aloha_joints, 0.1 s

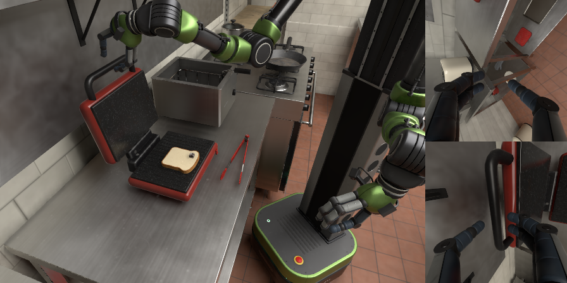R joints -10 40 80 -60 -68 -130, 794 -258 395, 43 -44 -79, -55 57 -61, 39, tips 0 -29 146, 12 27 147, -12 27 147. L joints 34 -9 121 6 -107 -48, 458 361 164, 72 -21 -67, -64 19 -75, 40, tips 0 29 146, 12 -27 147, -12 -28 147. Torso joints 805. Camera 871 575 703, -35 -70 -62, -90 44 1
[0.586, -0.151, 2.111, 0.113, -1.862, -0.830, 0.31, 0.000, 0.029, 0.146, 0.012, -0.027, 0.147, -0.012, -0.028, 0.147, -0.172, 0.705, 1.405, -1.051, -1.196, -2.273, 0.31, 0.000, -0.029, 0.146, 0.012, 0.027, 0.147, -0.012, 0.027, 0.147, 0.805]

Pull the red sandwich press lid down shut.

[0.586, -0.150, 2.111, 0.113, -1.862, -0.830, 0.32, 0.000, 0.029, 0.146, 0.012, -0.028, 0.147, -0.012, -0.028, 0.147, -0.146, 0.690, 1.374, -1.051, -1.152, -2.240, 0.26, 0.000, -0.025, 0.145, 0.012, 0.025, 0.146, -0.012, 0.025, 0.146, 0.805]
